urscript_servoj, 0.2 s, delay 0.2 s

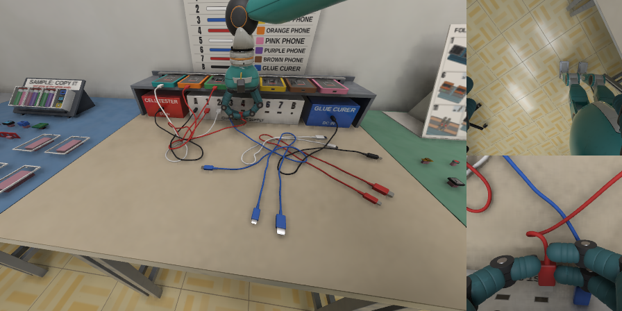R joints 62 74 -68 90 84 -74 -13, 464 -404 41, 0 -5 -100, 73 68 -3, 7, tips 0 -12 129, 12 10 129, -12 15 131. L joints -3 145 30 86 -36 101 -69, 346 331 490, 0 0 -100, 0 -100 0, 126, tips 0 75 145, 12 -74 147, -12 -74 147. Torso joints 487. Base. Head -46 39. Camera 168 -61 255, 54 -56 -63, -72 -70 0
servoj([1.0814, 1.2865, -1.1914, 1.5626, 1.4648, -1.2991, -0.2238]) # right
rq_move(240) # right
set_thumb([0.000, -0.012, 0.129]) # right
set_index([0.012, 0.010, 0.129]) # right
set_middle([-0.012, 0.015, 0.131]) # right
servoj([-0.0603, 2.5331, 0.5164, 1.4975, -0.6246, 1.7558, -1.2106]) # left
rq_move(0) # left
set_thumb([0.000, 0.075, 0.145]) # left
set_index([0.012, -0.074, 0.147]) # left
set_middle([-0.012, -0.074, 0.147]) # left
set_torso([0.487])
set_base([0.000, 0.000, 0.0000])
set_head([-0.8005, 0.6823])

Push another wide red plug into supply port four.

servoj([1.0724, 1.2955, -1.1910, 1.5616, 1.4410, -1.2787, -0.1987]) # right
rq_move(254) # right
set_thumb([0.000, -0.001, 0.122]) # right
set_index([0.012, 0.003, 0.125]) # right
set_middle([-0.012, 0.004, 0.125]) # right
set_head([-0.7982, 0.6823])
